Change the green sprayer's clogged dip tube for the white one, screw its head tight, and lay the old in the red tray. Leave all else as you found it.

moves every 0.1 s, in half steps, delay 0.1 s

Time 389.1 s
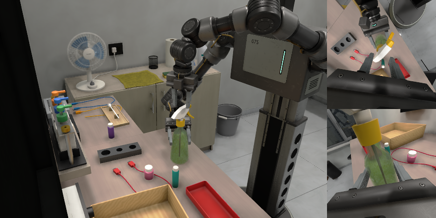C527 R516667491506531405400500494066e529660616 L516626495500600500585500447044e577537479

R503500499500494500500 L500500500500610500500e501500498
R500500500500494500500 L500500500500610500500e502498501
R500500500500494500500 L500500500500610500500e503498499
R500500500500494500500 L500500500500612500500e501500498
R502500501500494500500 L501500498500612500500e499502497
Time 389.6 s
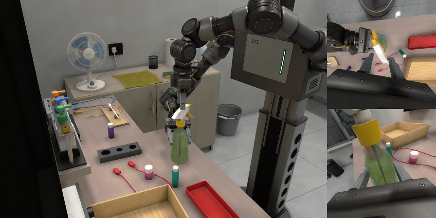C527 R516667491510530405401500489066e527659615 L516626495500600500502500400044e577537479

R502500501502494501500 L501500498500608500500e499502497
R502500501502494501500 L500500500500610500500e501500498
R500500500500494500500 L500500500500612500500e502496501
R500500500500494500500 L500500500500610500500e502498501
R501500498500494500500 L500500500500610500500e501500498
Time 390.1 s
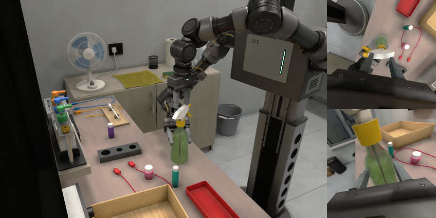C527 R516667491515531406401500484066e524657615 L516626495500600500417500444044e577537479

R501500498500494500500 L500498500500610500500e501500498
R502500501500494500500 L500498500500612500500e502498501
R502500501500494500500 L500502500500608500500
L502520501500586500500e498502503
L502540501500558500500
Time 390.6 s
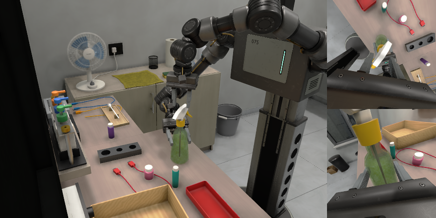C527 R516667491520530407402500479066e522656614 L516626495500600500408500538044e577536480

L500546500500532500500
L499536497500516500500
L501520498
L503506499500502500500
L502500501
